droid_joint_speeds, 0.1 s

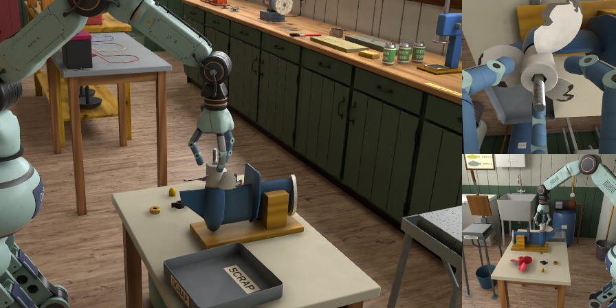R joints 19 35 83 3 55 3, 533 -186 226, 1 0 -100, 91 -41 1, 62, tips 0 -39 146, 34 20 147, -34 19 146. Torso joints 283. Base. Camera 217 -1551 796, 24 90 -36, 97 -24 3

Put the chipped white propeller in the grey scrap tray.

[0.00, 0.02, 0.02, 0.00, -0.04, 0.00, 0.56, 0.000, 0.000, 0.000, 0.000, 0.000, 0.000, 0.000, 0.000, 0.000, 0.000, 0.000, 0.000, 0.00]
